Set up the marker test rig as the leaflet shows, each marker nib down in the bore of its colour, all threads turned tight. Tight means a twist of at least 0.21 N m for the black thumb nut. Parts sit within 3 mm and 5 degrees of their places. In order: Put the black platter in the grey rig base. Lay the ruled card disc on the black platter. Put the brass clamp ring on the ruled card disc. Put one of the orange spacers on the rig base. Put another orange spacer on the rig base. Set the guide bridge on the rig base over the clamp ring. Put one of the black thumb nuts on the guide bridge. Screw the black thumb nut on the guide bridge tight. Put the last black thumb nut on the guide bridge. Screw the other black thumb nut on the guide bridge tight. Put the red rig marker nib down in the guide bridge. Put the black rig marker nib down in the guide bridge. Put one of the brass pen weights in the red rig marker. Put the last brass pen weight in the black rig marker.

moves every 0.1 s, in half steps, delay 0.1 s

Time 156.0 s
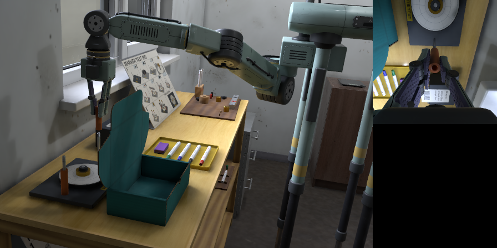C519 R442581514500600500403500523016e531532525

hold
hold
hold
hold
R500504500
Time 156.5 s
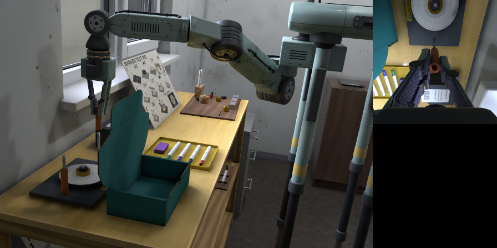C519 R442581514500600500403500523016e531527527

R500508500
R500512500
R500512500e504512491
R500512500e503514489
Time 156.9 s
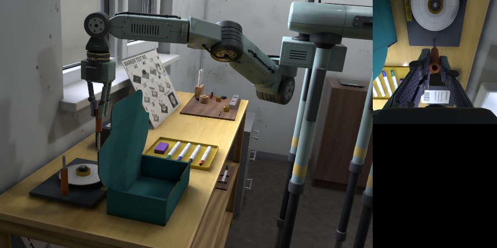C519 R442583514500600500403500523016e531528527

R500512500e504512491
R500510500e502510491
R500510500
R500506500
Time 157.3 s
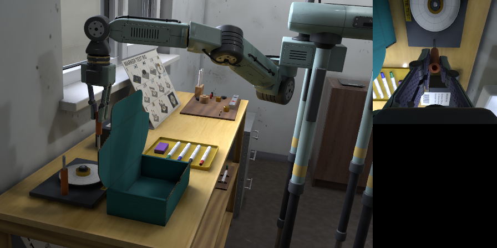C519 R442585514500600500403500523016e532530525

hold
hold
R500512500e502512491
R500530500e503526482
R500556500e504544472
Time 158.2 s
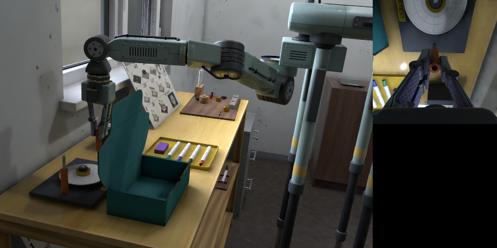C519 R442600513500600501402499522016e533541519

R500544500
R498532501
R500518500500500500513
R500508500
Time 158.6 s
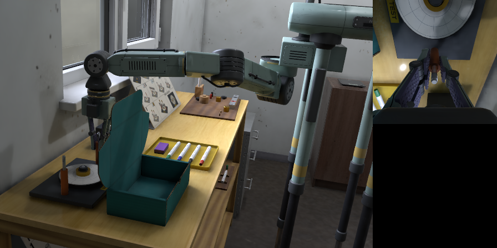C519 R442610514499600501402499522016e533545517

hold
hold
R500500500
hold
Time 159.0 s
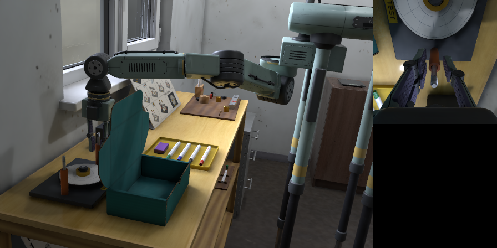C519 R442611514499600501402499522029e533546516

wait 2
R500484500
R500464500
R500438500e499468513
R501422502500502500515
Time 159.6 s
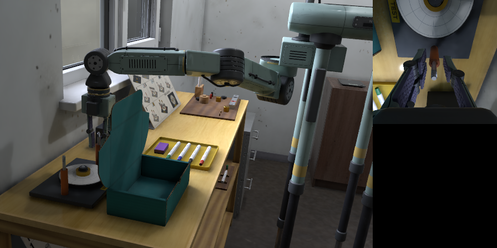C519 R442606514499600501402499522029e533544517

R501428504
R507446510499504498500e505492503
R520472534499514498500
R535488559500524500500e533498476
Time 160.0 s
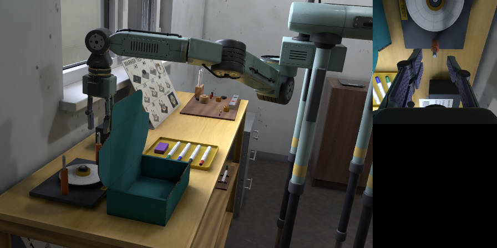C519 R443593515499600501403499524044e533539519

R550498579500534500500e541500470
R554502587500538500500
R558506594499540498500e530510475
R559508598501540498500e523520477
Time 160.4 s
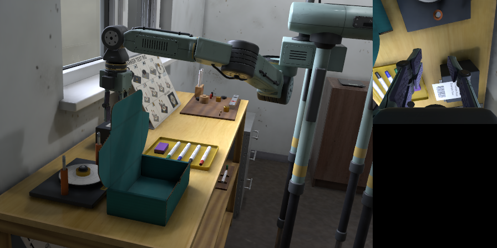C519 R453592532499600500412499547044e541538514

R558508596502540499500
R558510596502542499500
R561510597501542498500e507502496
R559510598501540498500
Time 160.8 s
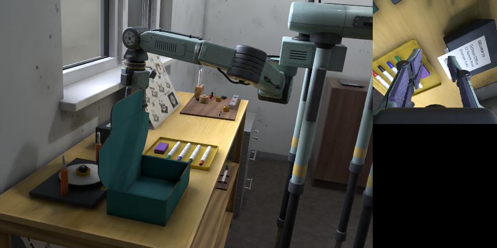C519 R465594551499600500429499570044e545541510

R558510596501540498500e495498504
R559510598501542498500e489500505
R559508598501542498500e482502509
R559508598502540499500e477504513
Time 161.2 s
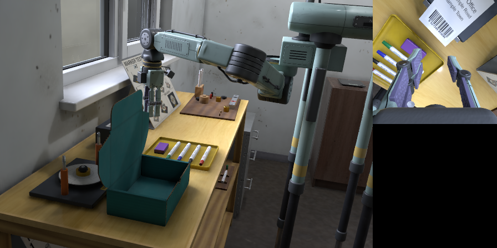C519 R477596571500600500452500588044e544540511

R558508596502540499500e472500518
R558508596501540498500e465496524
R559508598501542498500e459496530
R559510598502542499500
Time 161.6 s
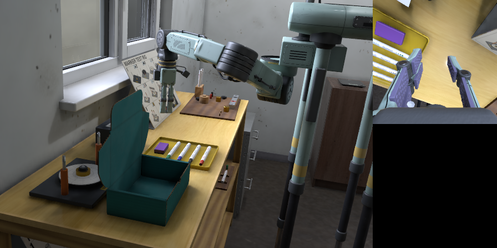C519 R488597591500600500478500598044e539540514

R558510596500540500500
R558508596500540500500
R558508596499540498500
R558508594501540498500e430526561
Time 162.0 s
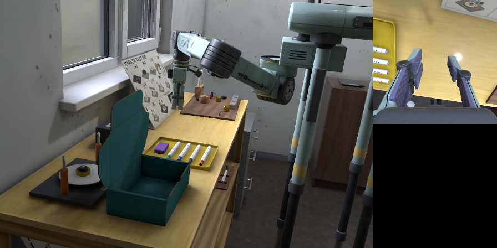C519 R500599611500600500507500600044e528540523

R558508596502540499500e429528570
R558508594502540499500e438514580
R558506596502540499500e445500591
R558508596502540499500e451496597
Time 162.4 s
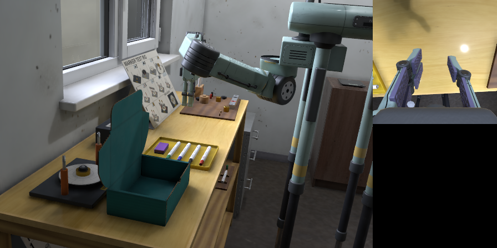C519 R512601630500600500536500593044e514543538

R558508594500540500500
R558508596500540500500
R558506596502540499500
R558508594502540499500e476500613
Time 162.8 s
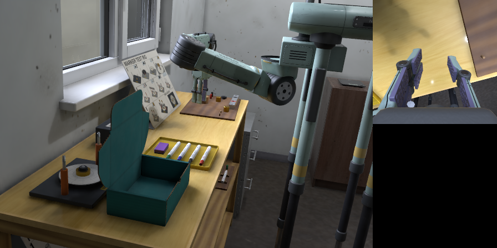C519 R524602650500600499560501580044e504542560

R558508594502540499500e485500615
R558508596502540499500e492504617
R558508596502540499500e498510617
R558508596502540499500e507510619
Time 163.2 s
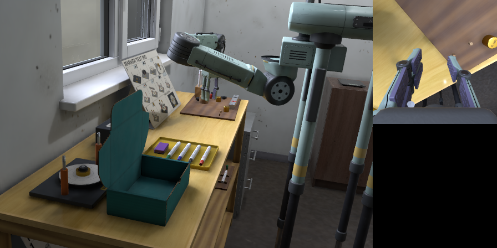C519 R536604670500600500581500559044e500542584

R558508594502540499500e515510612
R558508594502540499500e521512610
R558508596502540499500e529512608
R556506594502540499500
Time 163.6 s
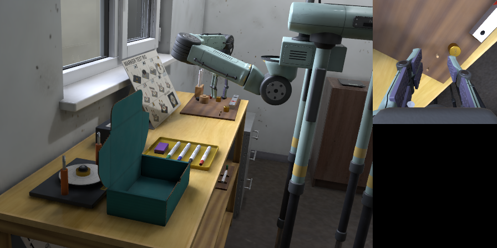C519 R546605687501600499593500537044e503544608

R558508594502540501500
R558508594502540501500e549516600
R557508596502540499500e554514593
R557510596502540499500e562516593
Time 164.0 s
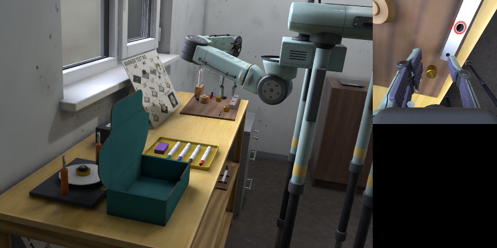C519 R560607709500600499600500505044e511548630

R551512585502536499500e557520577
R544514573502532501500e554520566
R527514551502520501500e537514542
R516512529502512499500
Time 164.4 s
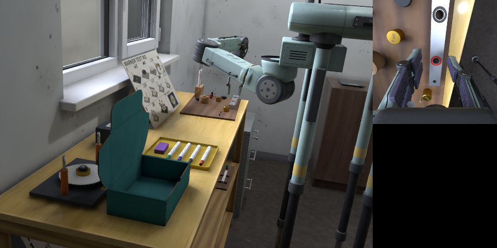C519 R570610726500600499598500481044e523551647

R506508513
R499504504
hold
hold
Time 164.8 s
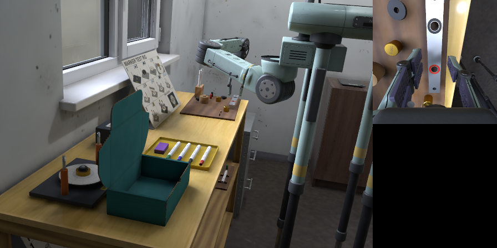C519 R571611728500600500597500477044e526553650

R500514500
R498530501
R498544501
R498546501
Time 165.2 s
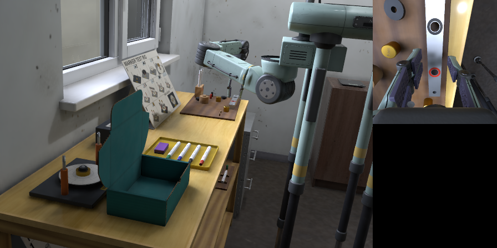C519 R571615728500600500597500477044e526555650

R500536500
R499522498e498504499
R500508500
R500502500
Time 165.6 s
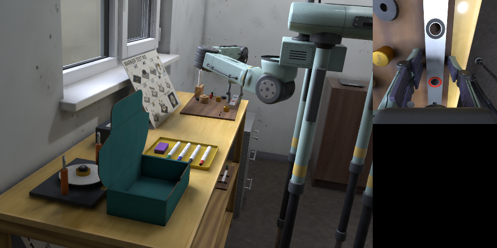C519 R571622728500600500597500477044e525558650

hold
R500500500500500500471
hold
hold
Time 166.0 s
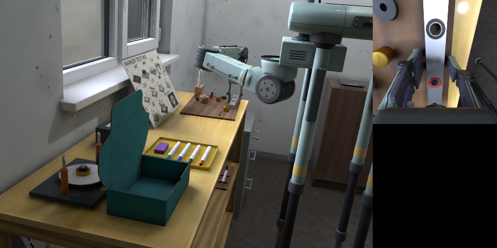C519 R571622728500600500597500477040e525558650

hold
hold
hold
hold
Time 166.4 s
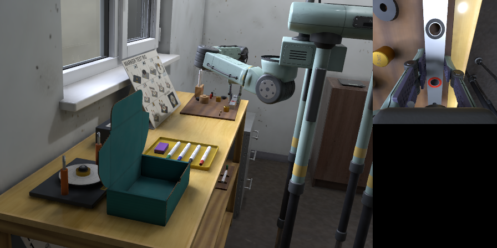C519 R571622728500600500597500477028e525558650

hold
R499488498
R496476495
R488464479500494500500
R475458457500490500500
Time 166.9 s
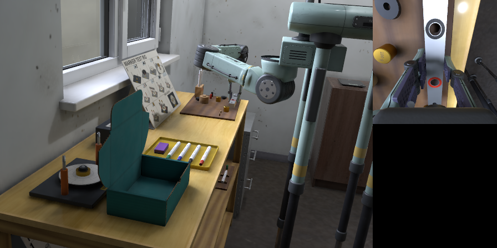C519 R571620728500600500597500477028e525557650

R461456436500486500500e451468439
R451456422500484500500e446466426
R446460412498484501500e442472415
R445464408498486501500e448476413
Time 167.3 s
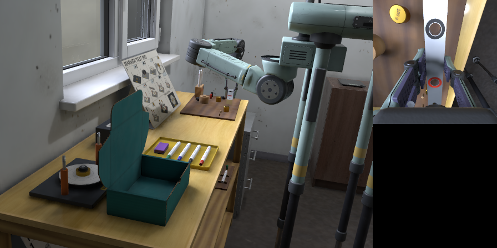C519 R562611714500600501599500488028e516552639

R442472404498490501500e450480404
R441474402498492499500e455482401
R442482404498498499500e458494398
R439486403e463498392
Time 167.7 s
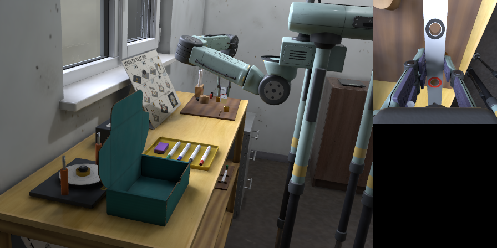C519 R551605694500600500600500495028e506548619

R439492403498506501500e471500390
R439492401498508501500e475506384
R438494399498508501500e483510382
R439492401498508499500e489514380
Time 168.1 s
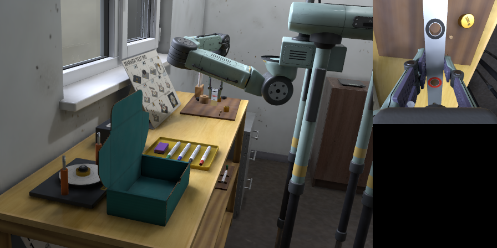C519 R538604674500600501600500491028e499548596

R441490402e499510380
R441488402498504501500e507510379
R439488403500502500500e517514383
R440486405
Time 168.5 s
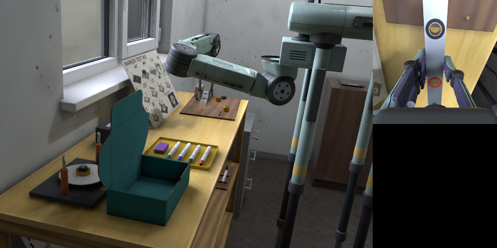C519 R526602654500600500599500487028e499550571

R439486403
R440486401498502501500e538512393
R439486403e551486396
R442486404498502501500e557482403
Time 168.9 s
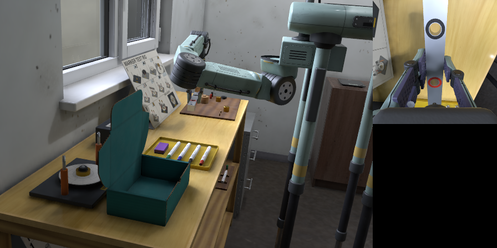C519 R514600634500600501599500486028e505555547

R439486401498502501500e560494406
R439488403500504500500e566486417
R439488401e566488425
R440488401498504501500e562492434
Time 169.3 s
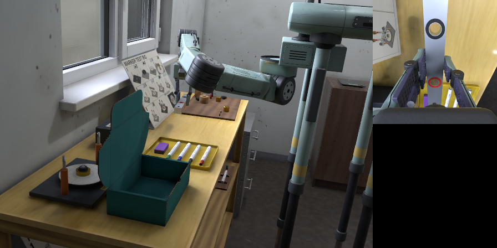C519 R502598614501600500599500484028e518552528

R439488403e563482445
R440488405498502501500e558482454
R439486401e549496461
R441486402500502500500e542506465
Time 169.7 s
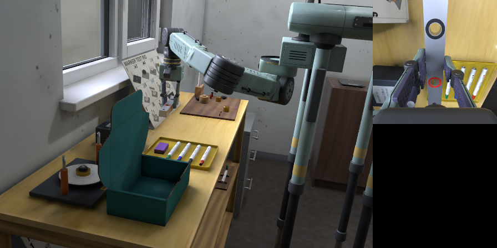C519 R490595593501600500598499482028e531550516

R442488404e545478475
R442488404498502501500e538476481
R441486402499502502500e527490486
R441488402e516504489
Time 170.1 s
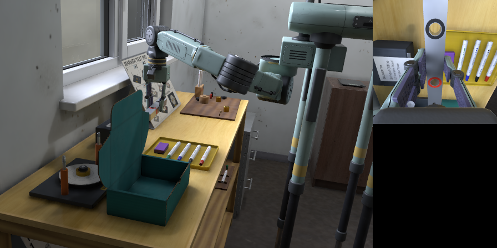C519 R478593573501600500598499481028e540548511

R440490405498502501500e509506493
R442488406498502501500e501504498
R442488404498502501500e496504501
R440488405499502502500e493502504
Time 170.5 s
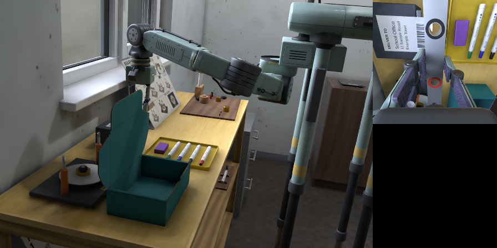C519 R466591553501600500598499479028e542549509

R439490403e486502508
R440490407498502501500e479500514
R440490407498502501500e473496520
R440488405e466494526
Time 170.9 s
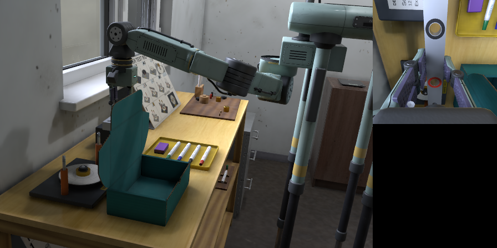C519 R454589533501600500597499478028e539550511

R447488417499502502500e466496526
R454490428e464500527
R465494452e472496525
R477496471
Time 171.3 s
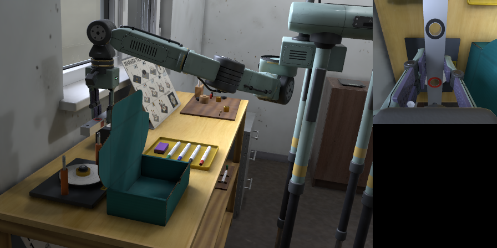C519 R444588516501600500597499477028e532549516

R488494487
hold
hold
R499498502500502500500
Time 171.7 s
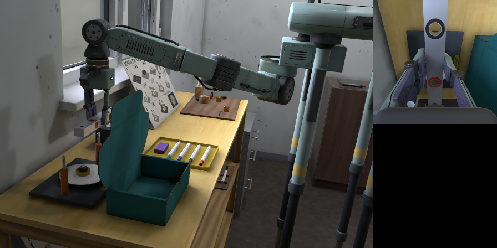C519 R442587513500600500597500477028e529549518

R501498502
R501498502
B500501500
B500506500
B500514500
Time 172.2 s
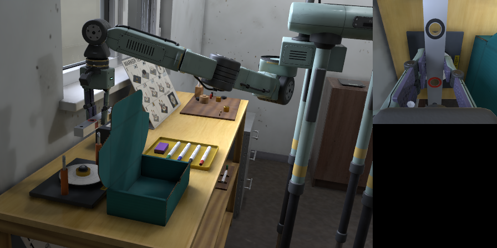C519 R442587513500600500597499476028e529549518

B500524500
B500531500
B499536499
B499535499
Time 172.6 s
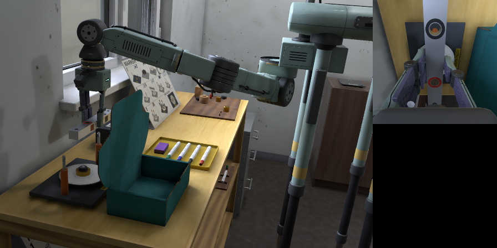C519 R440587505500600499597499476028e527549510

B500532500
B500525500
B500516500
hold
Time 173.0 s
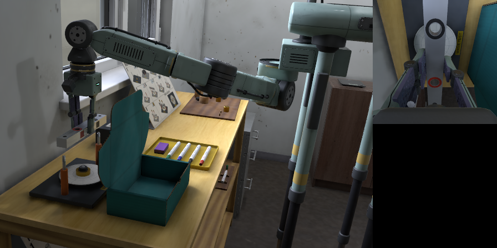C519 R436588492501600500597499476028e524549497

hold
hold
hold
hold
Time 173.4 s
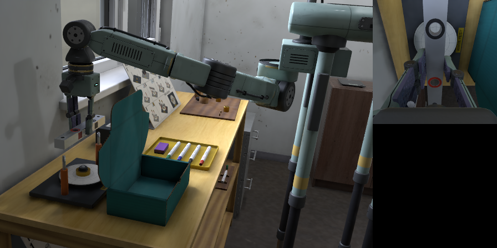C519 R436587491500600500597499476028e523549496

hold
hold
R502506499
R502514499
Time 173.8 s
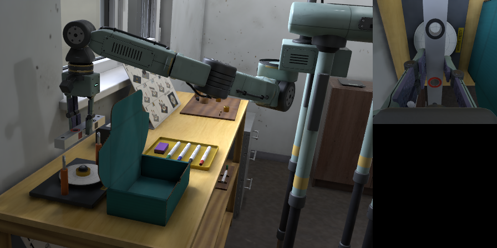C519 R436588491500600500597499476028e523549496

R502516499
R502512499
R502508499
hold
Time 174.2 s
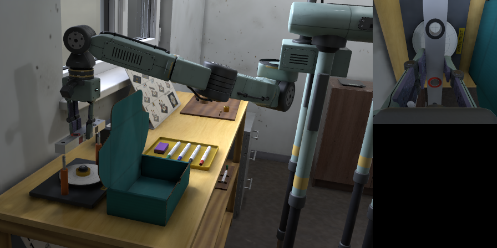C519 R436591490500600500597499476028e524551495

R500498500
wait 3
R500498500
R500502500
R500508500
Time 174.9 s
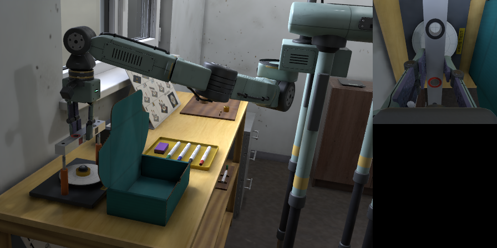C519 R436591490500600500597499476028e524551495

R500510500
R500510500
R500508500
R500508500
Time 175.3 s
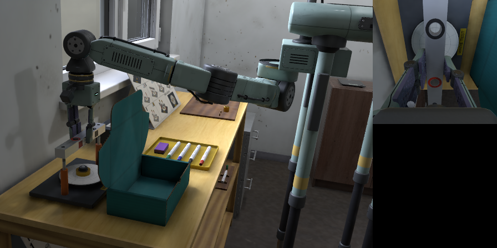C519 R436594490500600500597499476028e524552494

R500510500
R502510499
R502510499
R501508502
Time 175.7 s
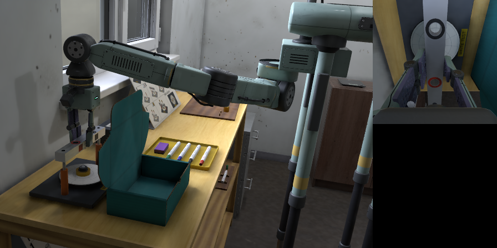C519 R436596490500600500597499476028e524554494

R501510502
R500510500
R500510500
R500508500
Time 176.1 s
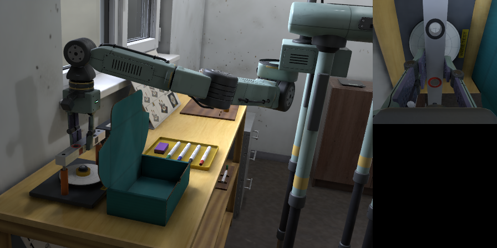C519 R436599490501600500597499476028e525555493

R500508500
R500510500
R501510502
R500510500e504498499
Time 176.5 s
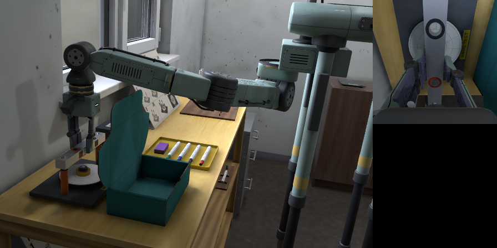C519 R436601490500600500597499476028e525556492

R500506500
R500502500500500500512
R500502500
hold
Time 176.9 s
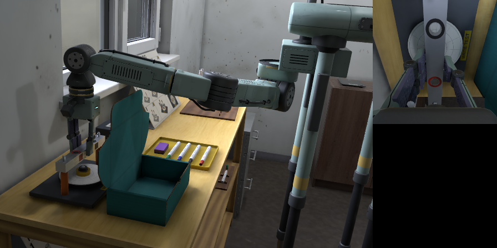C519 R436603490500600500597500476031e525556492

hold
hold
hold
R500486500
R501470502500500500505
